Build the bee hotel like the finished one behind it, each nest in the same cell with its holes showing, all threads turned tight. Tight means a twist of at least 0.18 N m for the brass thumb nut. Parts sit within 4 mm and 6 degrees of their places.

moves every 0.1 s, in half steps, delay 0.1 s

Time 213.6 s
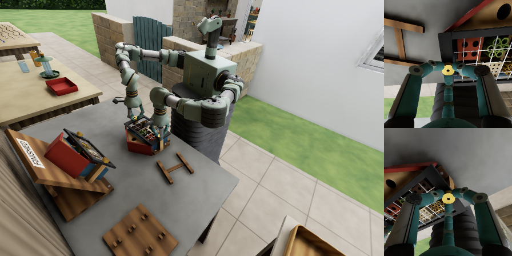C539 R434659456500600500526500597020t500482645i517507645m486510645e411587521 L476659421500600500403500524019t500517645i515492645m484492646e532587379

R503492501500554500500i473488482m522484484
R503494501500560500500t500515493i478492488m516486489
R503494501500562500500t500513494i480495490m513485491
R503494503500562500500t500515492i477495487m515483488
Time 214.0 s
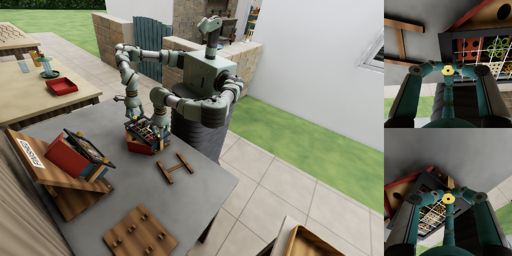C539 R434659456500600500552500585019t500483645i517505645m487512645e410589521 L476659421500600500403500524019t500517645i515492645m484492646e532587379

R503492503500562500500t501517491i474493485m518481486
R503494501500562500500t501519489i471492482m520479483
R503494501500562500500t501519489i471493482 L505494503
R503492501500562500500i471494483m520478483
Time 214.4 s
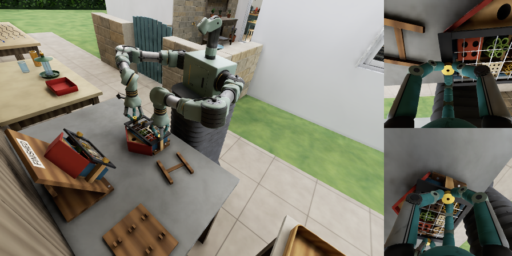C539 R434659456500600500578500563019t500483645i517505645m486512645e410591522 L476659421500600500403500524019t500517645i515492645m484492646e532587379

R503492501500562500500t501519490i471495483
R503492501501562502500
R503494501501562502500t501518490i471496483m519476482
R504492501500564500500t501518490i470497483m518474482
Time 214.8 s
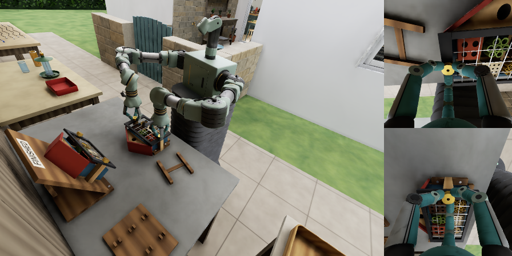C539 R434659456500600500594500533019t500484645i517504645m488514645e410593522 L477659421500600500403500524019t500517645i515492645m484492646e532587379

R504492501500564500500t501518490i469499483m517472482
R503492501500564500500
R503494501500564500500t501518490i468501482m516471481
R503494501500562500500
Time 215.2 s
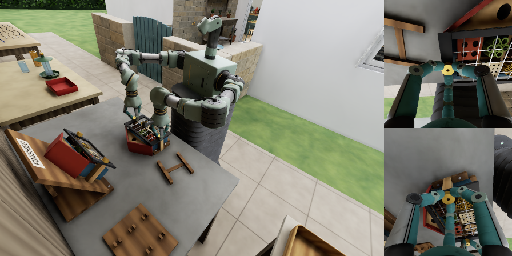C539 R434659456500600500600500494019t500484645i517503645m488514645e410596522 L477659420500600500403500524019t500517645i515491645m484492646e532587379

R503492501500552500500t501518490i468503483m515469481
R503498501500492500500 L503498501
Rt501518490i467505483m514467481
R503496501t501518490i467506483m514466481
